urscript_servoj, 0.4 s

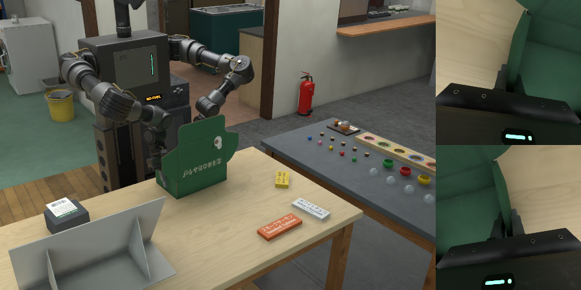R joints 84 7 -122 111 -70 -39 20, 467 -103 38, 41 -3 -91, -8 -100 0, 14. L joints 85 16 -124 110 -56 -38 -5, 487 139 28, 38 -3 -93, -8 -100 0, 9. Torso joints 784. Base. Camera 1660 -911 916, -66 60 -44, 67 74 0
servoj([1.4746, 0.1255, -2.1213, 1.9439, -1.2141, -0.6849, 0.3543]) # right
rq_move(222) # right
servoj([1.4905, 0.2864, -2.1650, 1.9267, -0.9775, -0.6624, -0.0814]) # left
rq_move(234) # left
set_torso([0.784])
set_base([0.000, 0.000, 0.0000])

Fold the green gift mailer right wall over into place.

servoj([1.4664, 0.1340, -2.1269, 1.9377, -1.2031, -0.6920, 0.3374]) # right
rq_move(226) # right
servoj([1.4799, 0.2854, -2.1732, 1.9294, -0.9654, -0.7067, -0.0855]) # left
rq_move(239) # left
set_base([0.000, 0.000, -0.0001])
